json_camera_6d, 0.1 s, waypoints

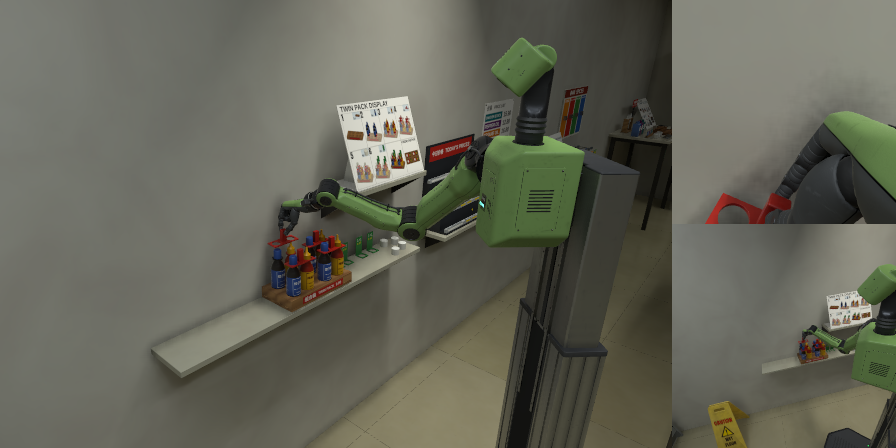R -172 19 1635, -35 86 36, -66 -50 56, 3, tips 15 35 124, 16 59 126, 7 45 63, -10 43 56. Base. Camera 844, 2 -93 -36
{"arm": {"position": [-0.172, 0.019, 1.635], "rotation": [-0.661, 0.043, -0.749, -0.662, -0.504, 0.555], "gripper": 0.003, "thumb": [0.015, 0.035, 0.124], "index": [0.016, 0.059, 0.126], "middle": [0.007, 0.045, 0.063], "ring": [-0.010, 0.043, 0.056]}, "base": [0.000, 0.000, 0.000]}

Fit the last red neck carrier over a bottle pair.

{"arm": {"position": [-0.171, 0.026, 1.638], "rotation": [-0.659, 0.040, -0.751, -0.660, -0.510, 0.552], "gripper": 0.000, "thumb": [0.016, 0.045, 0.121], "index": [0.017, 0.049, 0.123], "middle": [0.007, 0.045, 0.064], "ring": [-0.010, 0.043, 0.056]}, "base": [-0.001, 0.000, 0.000]}
